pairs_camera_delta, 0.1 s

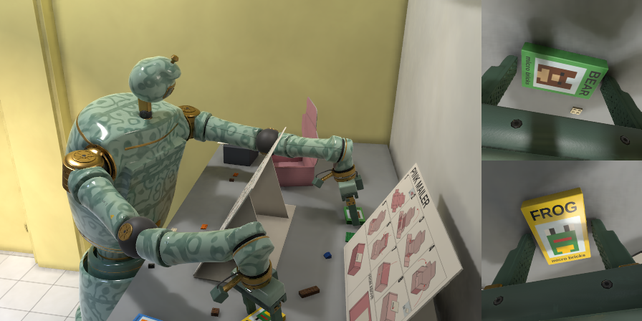R 49 335 944, 16 84 52, -69 -28 67, 66. L 342 158 1345, 29 90 33, 12 -37 92, 98. Base. Camera 1495, -1 -92 -39

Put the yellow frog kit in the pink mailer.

R: position x=+0 y=+0 z=+1 rotation rx=-0.1 ry=+0.1 rz=-0.1 grip=-2 | L: position x=+0 y=+0 z=-1 rotation rx=-0.1 ry=+0.0 rz=-0.1 grip=-3 | base forward=+0 left=+0 turn_left=+0.0
